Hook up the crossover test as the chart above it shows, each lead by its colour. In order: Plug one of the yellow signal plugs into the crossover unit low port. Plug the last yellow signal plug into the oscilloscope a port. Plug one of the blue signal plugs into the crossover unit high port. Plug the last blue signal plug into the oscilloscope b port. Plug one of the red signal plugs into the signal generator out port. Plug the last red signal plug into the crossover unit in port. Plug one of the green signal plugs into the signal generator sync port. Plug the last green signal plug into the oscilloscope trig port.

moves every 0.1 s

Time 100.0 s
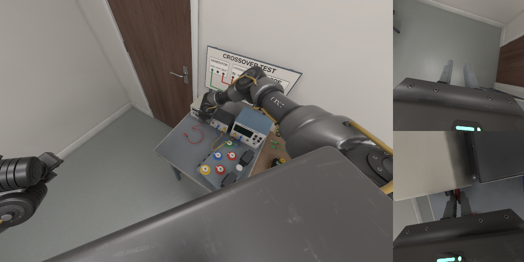C555 R509679402496588547580531449010e550571352 L363618290447579531551501586027e351585217

R500500498
hold
R499500498
L500500499
R499500498500500500516
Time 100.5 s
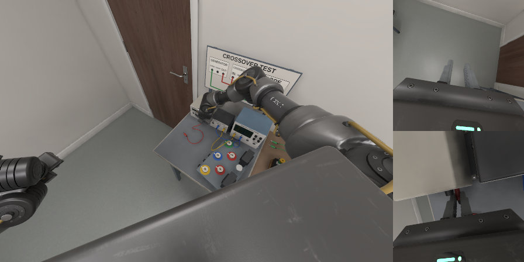C555 R509679402496588547580531448010e550571352 L363618290447579531551501586027e351585217

hold
hold
hold
R500498499500501500500
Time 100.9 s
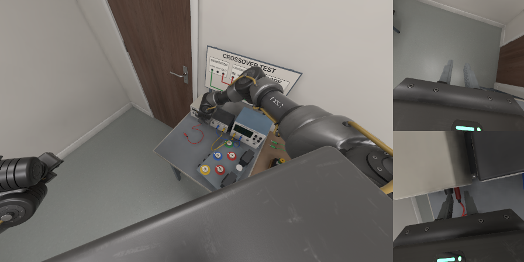C555 R509679401496588547580531449026e550571352 L363618290447579531551501586027e351585217

R496492493498505500500
R491486484496511500500
R483485475493521501500
R480490468491530502500
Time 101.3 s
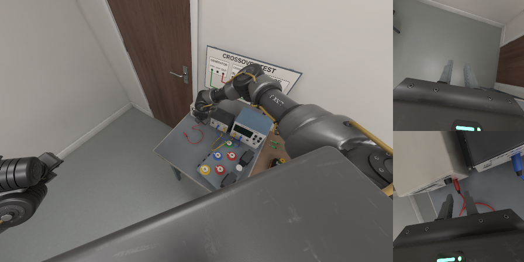C555 R505675395503591542570528435026e546568352 L363618289447579530551501586027e350585217

R480494467490535502500
R481498469490537503500
R483499473491537504500
R485500475492537504500 L501499501
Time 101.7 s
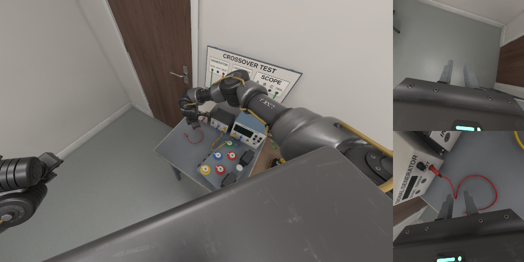C555 R498673383515596524527519406026e534572348 L363618290447579531551501586027e351585217

R486499479494538505500
R487500481495537505500
R488499484496538504500
R488499487497537504500
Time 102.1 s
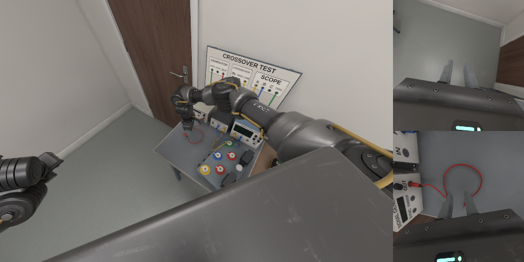C555 R493673375517598509480513403026e526576344 L363618290447579531551501586027e351585217

R490499490498538503500
R491499492498538503500
R493499493498538503500
R493499494498538502500
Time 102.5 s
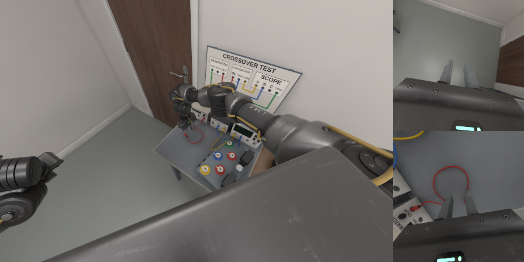C555 R488672371514599497431507428026e522578342 L363618290447579531551501586027e351585217

R494499496498538501500
R494499497499538501500
R494499498499538501500
R495499499498538501500
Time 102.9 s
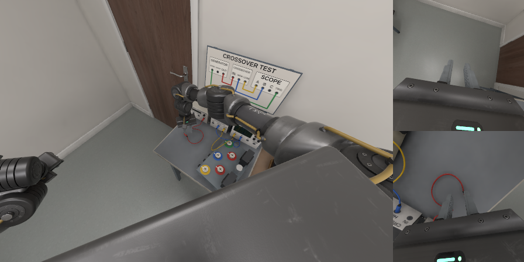C555 R486672369507599488402504481026e521580341 L363618290447579531551501586027e351585217

R495499500498538502500
R496499501498538502500
R497499502498538502500
R497499502498538502500
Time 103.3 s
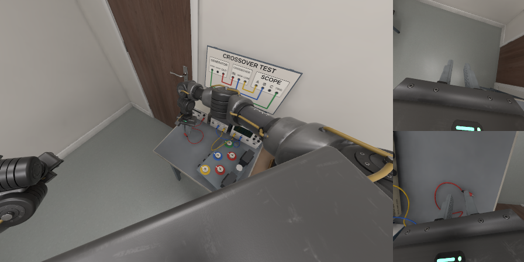C555 R483672369496599484406502535026e526582342 L363618290447579531551501586027e351585217

R497499502498538502500
R497499502498538502500e529512505
R496499503498539503500
R497500502498538503500
